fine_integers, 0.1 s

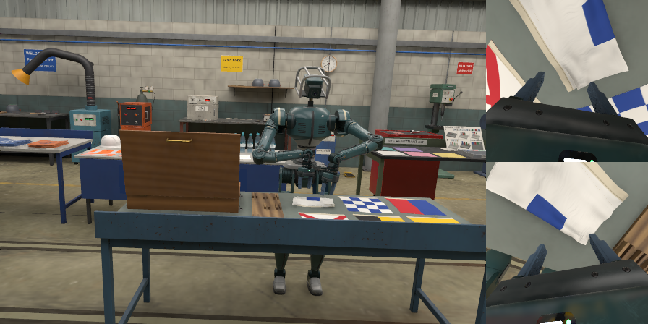R 311 -53 68, 14 -6 -99, 66 -74 14, 83. L 443 58 71, 5 -16 -99, -66 74 -15, 84. Base. Camera 2496 -443 663, -98 0 -20, -1 100 3
31126,-5348,6823,28235,10903,1697,8349,44339,5780,7068,11110,-29205,2590,8389,0,0,0

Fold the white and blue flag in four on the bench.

31565,-4263,6521,29186,9028,1695,8349,45286,4508,6811,8995,-29631,2101,8389,-17,1,0
